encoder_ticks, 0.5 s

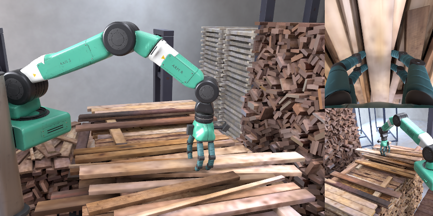R joints 70 59 67 1 56 67, 274 -569 83, -1 4 -100, -73 -69 -3, 54, tips 18 -36 146, 18 34 146, -18 34 146, -18 -36 146. Torso joints 861. Camera -522 -881 542, 83 47 -31, 50 -86 2
2840,2723,2807,2056,2691,2806,54,18,-36,146,18,34,146,-18,34,146,-18,-36,146,861

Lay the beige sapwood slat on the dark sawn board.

2840,2694,2800,2056,2725,2806,38,18,-11,140,18,-1,134,-18,-1,135,-18,0,135,861
